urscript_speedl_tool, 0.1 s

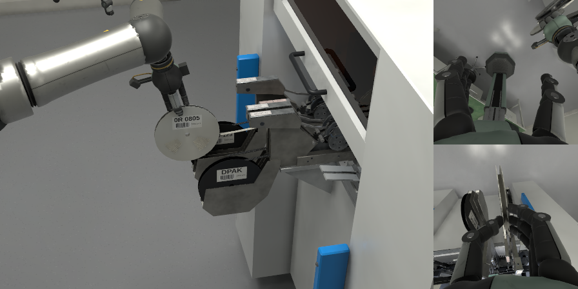R -102 1081 1577, 23 97 13, -20 -8 98, 4, tips 0 -11 144, 23 10 146, 0 10 146, -23 11 146. L -318 783 1599, 0 100 0, 83 0 -56, 126, tips 0 76 145, 23 -74 147, 0 -74 147, -23 -74 147. Camera 2053, 0 61 80, 100 0 0

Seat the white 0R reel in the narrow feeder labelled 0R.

speedl(in_tool([-0.008, 0.000, 0.012, 0.00, 0.00, 0.00]), a=5) # right
rq_move(255) # right
set_thumb([0.000, 0.000, 0.000]) # right
set_index([0.000, 0.000, 0.000]) # right
set_middle([0.000, 0.000, 0.000]) # right
set_ring([0.000, 0.000, 0.000]) # right
speedl(in_tool([0.000, 0.000, 0.000, 0.00, 0.00, 0.00]), a=5) # left
rq_move(0) # left
set_thumb([0.000, 0.000, 0.000]) # left
set_index([0.000, 0.000, 0.000]) # left
set_middle([0.000, 0.000, 0.000]) # left
set_ring([0.000, 0.000, 0.000]) # left
